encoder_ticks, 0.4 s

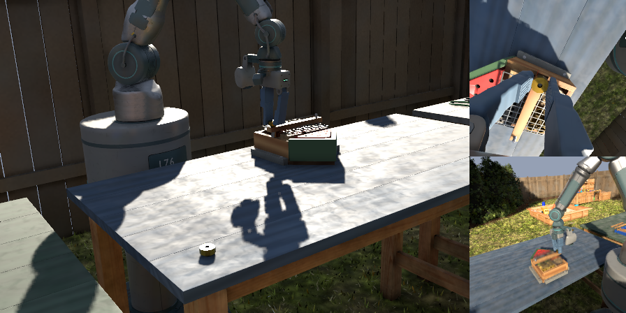R joints -27 22 124 1 36 -59, 402 192 874, -5 -1 -100, -100 8 5, 27. Torso joints 126. Base. Camera 1368 -916 1191, -68 68 -28, 71 70 -5
1740,2298,3464,2059,2461,1375,27,126,0,0,2048

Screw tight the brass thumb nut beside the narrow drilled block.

1742,2300,3462,2105,2432,1969,0,126,0,0,2048
